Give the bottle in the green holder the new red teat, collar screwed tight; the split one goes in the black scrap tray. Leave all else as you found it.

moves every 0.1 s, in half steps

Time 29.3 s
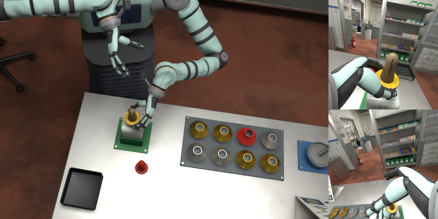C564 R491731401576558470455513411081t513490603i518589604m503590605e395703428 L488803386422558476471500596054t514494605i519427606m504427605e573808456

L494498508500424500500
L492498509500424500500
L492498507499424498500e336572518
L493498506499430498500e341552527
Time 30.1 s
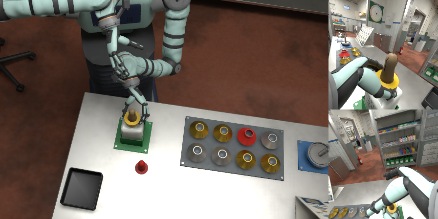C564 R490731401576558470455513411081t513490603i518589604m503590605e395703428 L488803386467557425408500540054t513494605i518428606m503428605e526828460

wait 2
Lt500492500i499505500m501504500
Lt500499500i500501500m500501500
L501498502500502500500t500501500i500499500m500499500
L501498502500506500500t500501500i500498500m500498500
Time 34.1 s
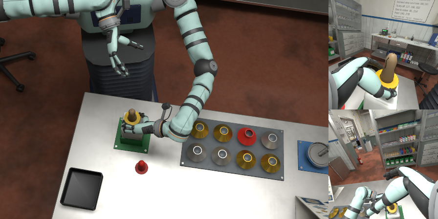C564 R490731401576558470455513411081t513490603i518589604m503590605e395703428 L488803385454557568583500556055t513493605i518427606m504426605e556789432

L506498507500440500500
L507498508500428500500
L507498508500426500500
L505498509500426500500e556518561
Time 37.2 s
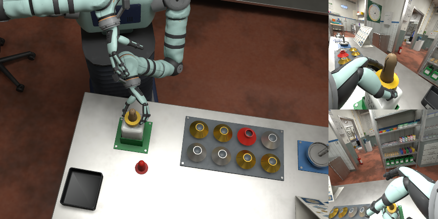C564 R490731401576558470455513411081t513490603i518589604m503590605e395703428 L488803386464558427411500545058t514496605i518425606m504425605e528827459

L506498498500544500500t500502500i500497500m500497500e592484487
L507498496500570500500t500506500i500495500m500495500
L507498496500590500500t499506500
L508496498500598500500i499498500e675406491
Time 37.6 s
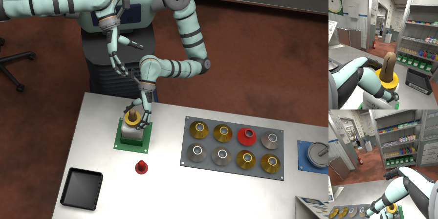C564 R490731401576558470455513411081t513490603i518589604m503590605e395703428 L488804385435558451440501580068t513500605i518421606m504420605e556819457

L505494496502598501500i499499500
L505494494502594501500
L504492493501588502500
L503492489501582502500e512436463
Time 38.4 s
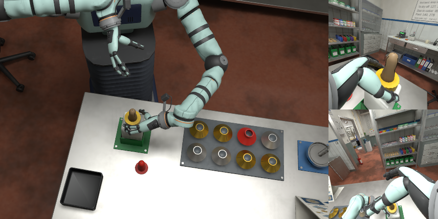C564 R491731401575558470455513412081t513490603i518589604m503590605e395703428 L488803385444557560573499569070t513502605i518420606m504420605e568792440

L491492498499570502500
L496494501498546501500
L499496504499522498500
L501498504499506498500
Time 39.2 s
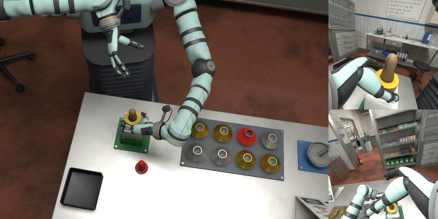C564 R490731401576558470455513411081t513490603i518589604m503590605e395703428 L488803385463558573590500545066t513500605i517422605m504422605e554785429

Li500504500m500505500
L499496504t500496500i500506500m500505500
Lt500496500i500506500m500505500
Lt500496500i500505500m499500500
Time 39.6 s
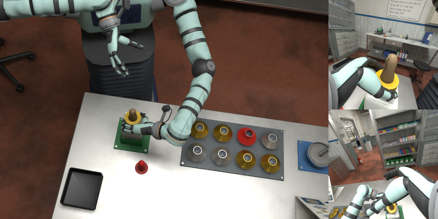C564 R490731401576558470455513411081t513490603i518589604m503590605e395703428 L488803385463558573589500545057t513496605i517427605m503426605e554785429

Lt500497500i500502500m500501500
Lt500488500i500508500m500504500
Lt501478498i500514499m500508499
Lt501475497i500516499m500509499
L501498502500494500500t501474496i500517498m500510498
L501496504500480500500i499518498m500511498e522522518
L504496505500462500500
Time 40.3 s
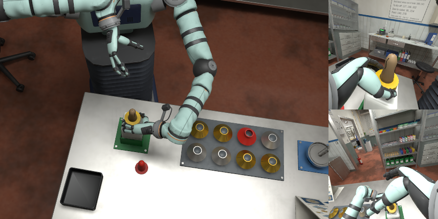C564 R490731401576558470455513411081t513490603i518589604m503590605e395703428 L488803385460558572588500548054t513493605i518428605m503427605e556788431

L506498507500444500500
L507498508500430500500
L507498508500426500500
L507500508500426500500
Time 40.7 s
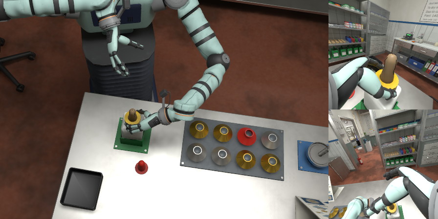C564 R490731401576558470455513411081t513490603i518589604m503590605e395703428 L488803385433558547557500582054t512494604i518428605m503427605e572795445

L505500509500426500500e551506552
L502500512500428500500e527520542
L497500511501428502500e497544532
L497500511501426502500e467568522
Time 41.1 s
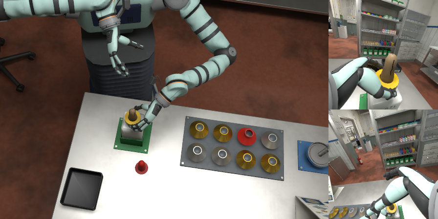C564 R490731401576558470455513411081t513490603i518589604m503590605e395703428 L488803385419558499499500600053t513494604i518428605m503427605e579799455

L497498509500424500500e439578512
L496498507500424500500e413580503
L494498508500424500500
L494498508500424500500
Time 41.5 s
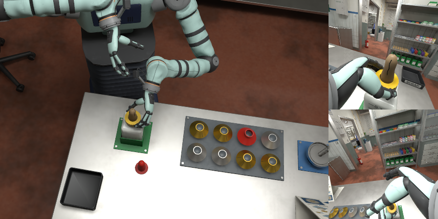C564 R491731401576558470455513411081t513490603i518589604m503590605e395703428 L488803386431557455445500584053t513494604i517428605m503427605e561816456

L493498506498424499500e336572518
L492498507499430498500
L492498509502444499500
L495496506499464498500
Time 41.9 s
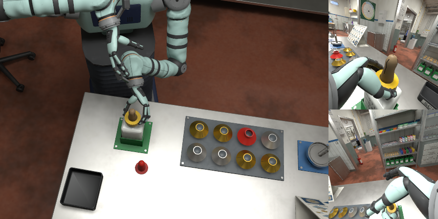C564 R490731401576558470455513411081t513490603i518589604m503590605e395703428 L488802386461557428412499547053t513494604i517429605m503428605e530828460

L499496502499482498500
L499494502
L501490502
L501488502
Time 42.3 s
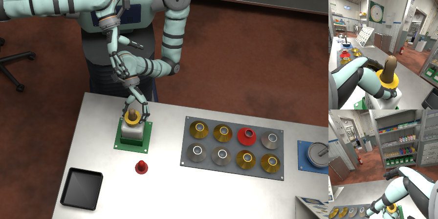C564 R490731401576558470455513411081t513490603i518589604m503590605e395703428 L488801386468557425408500540053t513494604i517429605m503428605e525827460

hold
hold
hold
Rt500501501i500499501m500498500 L501476502500508500500m501510499
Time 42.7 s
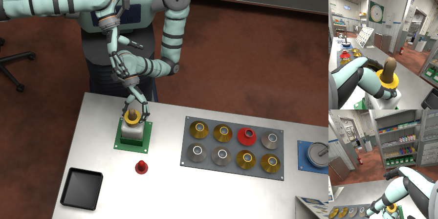C564 R490731401576558470455513411081t513490603i518589604m503590605e395703428 L488801386468557425408500540053t513494604i517429605m503428605e524827459

Rt500507501i500493501m500493500 L502454501500516500500e504486480
Rt500511501i500488501m500488500 L502432501500524500500e503478468
Rt500514501i500490500m500488500 L506418500500530500500e495474462
Ri500494499m500489500 L514416498498532501500e495472462
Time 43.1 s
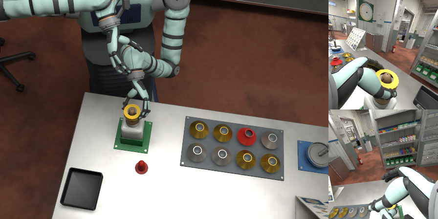C564 R490731401576558470455513411064t513500605i518576606m503578605e395703428 L488787386455558432417500555053t513494604i517429605m503428605e523823453

Rt500504500i500500499m500495500 L527424494498532501500e509472462
Rt500503500i500497500m500497500 L556454485500530500500e569474467
Rt500504500i500498500 L583484477500524500500e634476481
Rt500514499i500492500m500496499 L597496475500522500500e640480502
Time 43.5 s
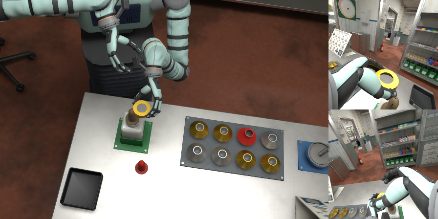C564 R490731401576558470455513411054t513506605i518574606m503573605e395703428 L499777382441558444431500572053t513494604i517429605m503428605e538817447

Rt500499500i500501500m500499500 L598498477500520500500e610488519
Rt500497500i500500499 L580498482498518501500
Rt500494500i500501500 L559498487498514501500
L531498493
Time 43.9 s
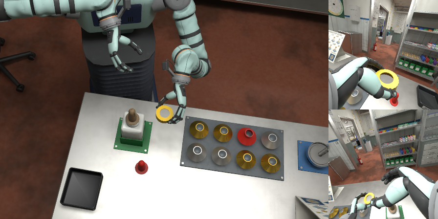C564 R491731401576558470455513411051t513508605i518572605m503572605e395703428 L517777378433557452442500582053t513494604i517429605m503428605e557815452

hold
hold
hold
L499496502
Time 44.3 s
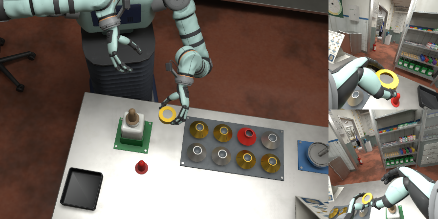C564 R490731401576558470455513411052t513507605i518572606m503572605e395703428 L519778378433557453442500582053t513494604i517429605m503428605e557815452

hold
R499496504
R497494505
hold
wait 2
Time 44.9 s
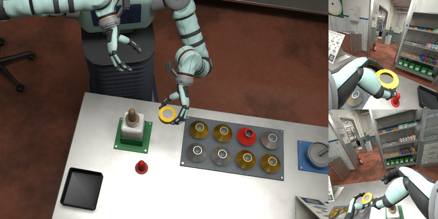C564 R490730402576558470455513411052t513507605i518572606m503572605e395703428 L519778378433557452442500582053t513494604i517429605m503428605e557815452

R501498504
R502504508505500496500 Lt500474496m501510499
R505514511516498491500e497510490
R511526517526496484500e495514489
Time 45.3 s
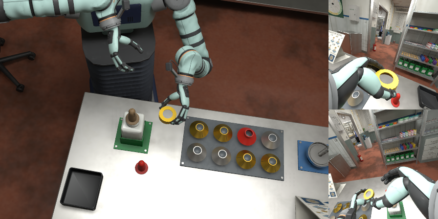C564 R491732403578557474456519412052t513507605i518572606m503572605e395703428 L519778378433557452442500582053t512494604i518429605m504427605e557815452

R516534526539498478500e495520485
R519540536552500472500e494526479
R524540545564502464500e489530476
R525538555577506458500e486536475
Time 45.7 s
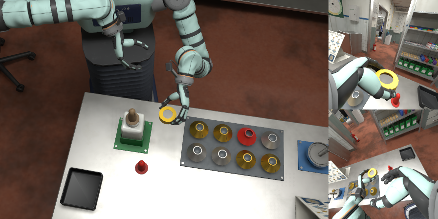C564 R497742412591542497467566433052t513507605i518572606m503572605e393708424 L519778378433557452442500582053t511494604i518429605m504427605e557815452

R526532565591510456500e484542474
R525518570607516453500e483548472
R524500566619524452500e481552472
R519482557632532454500e480556475 Lt503475496
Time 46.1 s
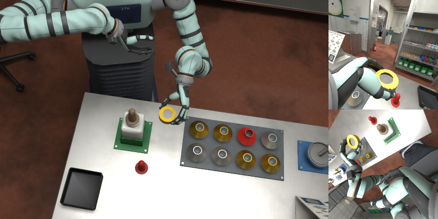C564 R503744425599511504489599500052t513507605i518572606m503572605e390717418 L519778378433557452442500582053t511494604i518429605m504427605e557815452

R515466543644536459500e480562475
R510454520654540462500e476566476
R502448493661542466500e475572478
R494450466666544469500
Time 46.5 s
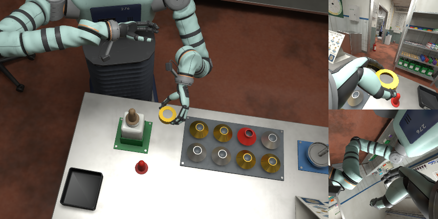C564 R505734427595500468531522592052t513507605i518572606m503572605e385730414 L519778378433557452442500582054t513494604i518429605m504427605e557815452

R487462437669544472500
R479480416667542473500
R469506403663542474500
R461532399658544476500
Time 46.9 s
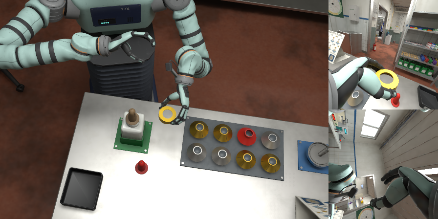C564 R499734407584536460550420533052t513507605i518572606m503572605e379743412 L519778378433557452442500582054t513494604i518429605m504427605e557815452

R455554405649546476500
R449574415637546478500e477558507
R448586430624546482500
R448592447611544486500
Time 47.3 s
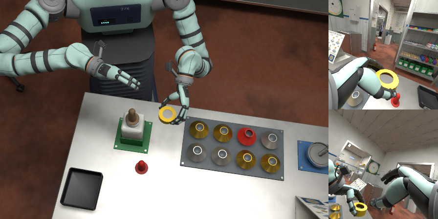C564 R488752390581556482532433433052t513507605i518572606m503572605e373755414 L518778378433557452442500582054t513494604i518429605m504427605e557815452

R449592463597542490500e482540510
R451584477583540492500e484536509
R457574490568534496500e490528509
R464560498554528498500e492520509
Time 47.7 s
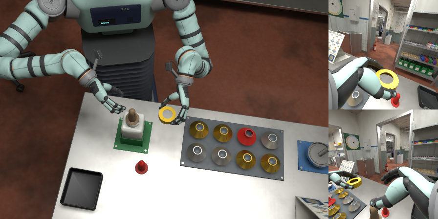C564 R478770385580559495506484402052t513507605i518572606m503572605e369763416 L518777378433557452442500582054t513494604i518429605m504427605e557815452

R471546502540522501500e493514506
R482530503526514503500e494510502
R492512502511506501500
R499502502502502501500
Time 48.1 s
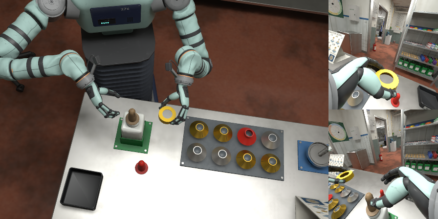C564 R475776386580560498497500400052t513507605i518572606m503572605e368766417 L518778378433557452442500582054t513494604i518429605m504427605e557815452

hold
hold
hold
hold
R513512500t500504500i500497500m500496500
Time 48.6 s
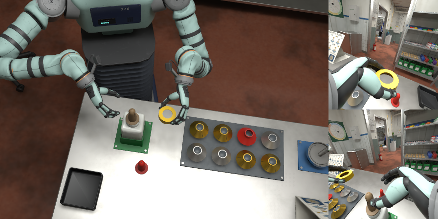C564 R475777386579561498497500400052t513507605i518572606m503572605e368765417 L518778378433557452442500582054t513494604i518429605m504427605e557815452

R525530501t500505500i500498500m500498500
R536544502t501515498i500492499m500495499
R540552502t500502500i500498500m500498500
R536544502t500509499i500494499m500495499
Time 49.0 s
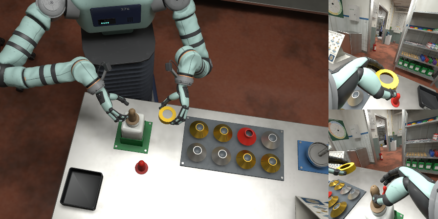C564 R483787386579561498497500400038t513516604i518566605m504567605e375774414 L519778378433557452442500582054t513494604i518429605m504427605e557815452

R528534502t499495500i500502500m500500501
R517522501t500495500m500501500
R511514503
R507506502m500501500
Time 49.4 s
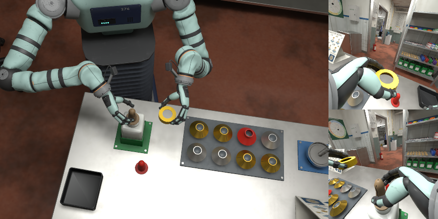C564 R487792386579561498497500400043t513512604i518568605m504567605e380780413 L519778378433557452442500582054t513494604i518429605m504427605e557815452

Lt503474497m500510498
hold
R499496502
Rt500503500i500497500m500497500
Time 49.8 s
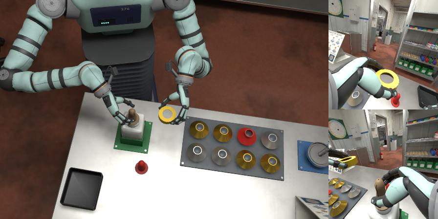C564 R487793386579561498497500400044t513511604i518568605m504568605e380780413 L519778378433557452442500582053t514494605i517429605m503428605e557815452

Rt500505500i500495500m500495500
Rt500505500i500495500m500495500
Rt500504500i500495500m500495500
Rt500504500i500495500m500495500 Lt500474496
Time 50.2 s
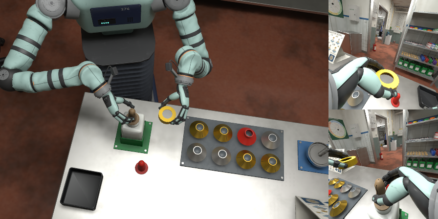C564 R487793386579561498497500400032t513516604i518561605m504561605e380780413 L519778378433557452442500582053t514494605i517429605m503428605e557815452

Ri500495500m500495500
Rt500503500i500495500m500495500
Rt500503500i500495500m500495500
Rt500503500i500495500m500497500
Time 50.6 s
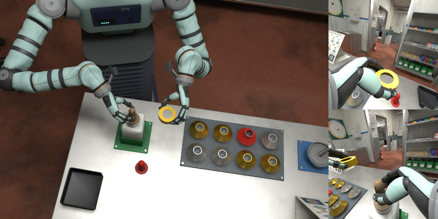C564 R487792386579561498497500400023t513520604i518555605m504556605e380780413 L519778378433557452442500582053t513494605i517429605m503428605e557815452

Rt500504500i500495500m500501500
Rt499501500i500497500
Rt500503499i500498499m500497499
Rt500507498i500495498m500495499
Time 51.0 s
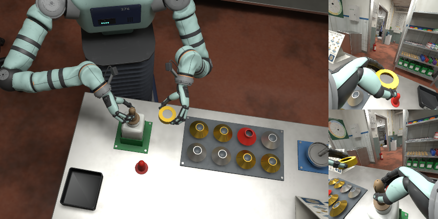C564 R487792386579561498497500400022t513521604i518554606m504556605e380780413 L519778378433557452442500582053t513494605i517429605m503428605e557815452

Rt501510498i500493498m500495499
R499494502
R499484502t501510498m500496499
R498474501i499493498m500495499
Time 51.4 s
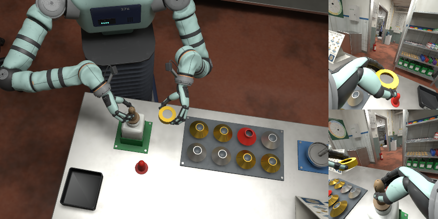C564 R487791386579561498497500400018t513522604i518553605m504554605e380779413 L519778378433557452442500582053t513494605i517429605m503428605e557815452

R485472486500504500500
R472480469500506500500t501510498
R456504451500510500500e467490516
R444526438500512500500
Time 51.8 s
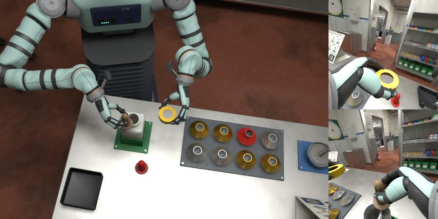C564 R480790376579561493491500400017t513523604i517552605m503553605e376776414 L519777378433557452442500582053t513494605i517429605m503428605e557815452

R438536433500512500500
R438538431500514500500
R439538430500514500500
R442538432498512501500
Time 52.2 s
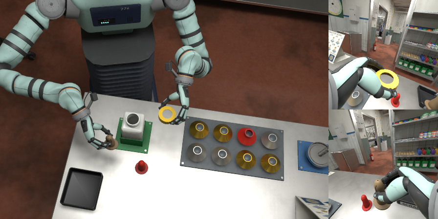C564 R466799360578561486482501402016t513523604i517552605m503553605e369778419 L518778378433557452442500582053t513494605i517429605m503428605e557815452

R441538434498514501500
R440538432500514500500e493506506
R440536432500514500500e499504502
R440536432498514501500e504510499
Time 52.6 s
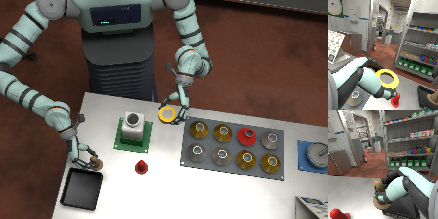C564 R452808344576561478472500404016t513523604i517552605m503553605e367780421 L518777378433557452442500582053t513494605i517429605m503428605e557815452

R443536434498514501500
R446536437500512500500 Lt499474496m501510499
R455528447500510500500
R466518462498508501500
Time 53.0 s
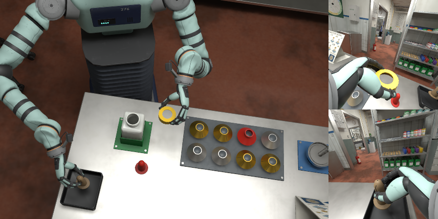C564 R441816330575561472465500406016t513524604i517552605m503553605e369782420 L518778378433557452442500582053t511494605i518429605m504427605e557815452

R482506482498506501500
Lt503474496
hold
Rt499509497m500497498
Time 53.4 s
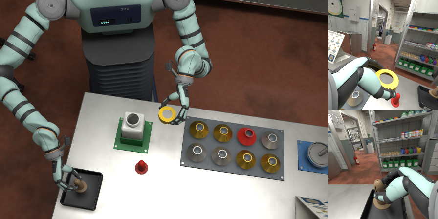C564 R440817328574561470463500407016t513524604i517552605m503553605e369783420 L518778378433557452442500582054t512494605i518429605m504427605e557815452

hold
hold
R502498501
hold
